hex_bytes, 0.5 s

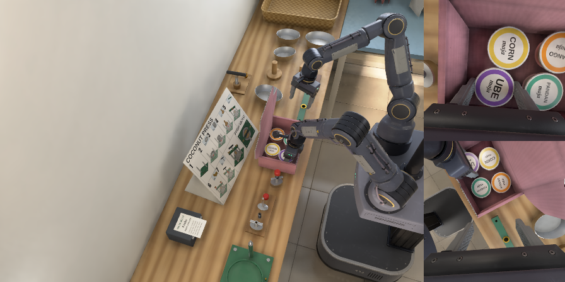R 263 1266 1087, -15 98 -10, -74 -4 68, 80. L 192 1433 909, -20 98 7, 34 0 94, 70. Base. Camera 1464, -8 81 58, 99 10 0

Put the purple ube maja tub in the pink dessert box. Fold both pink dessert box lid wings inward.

7FC8018087FB7E5800C51800800800800800800456800800800
